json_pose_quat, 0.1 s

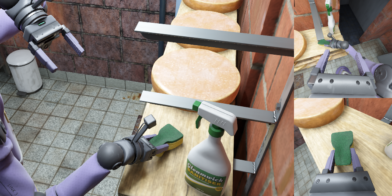R 420 -243 1292, 89 14 -44, 16 -99 0, 37. L 240 -138 1586, 30 -76 -57, -93 -37 0, 68. Camera 102 -690 1961, 39 63 -67, 85 -53 0
{"right": {"position": [0.420, -0.243, 1.292], "rotation": [0.042, -0.846, -0.069, -0.528], "gripper": 0.037}, "left": {"position": [0.240, -0.138, 1.586], "rotation": [0.261, 0.733, -0.498, 0.382], "gripper": 0.068}}

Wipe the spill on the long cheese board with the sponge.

{"right": {"position": [0.399, -0.266, 1.288], "rotation": [0.028, -0.847, -0.047, -0.528], "gripper": 0.034}, "left": {"position": [0.240, -0.139, 1.586]}}
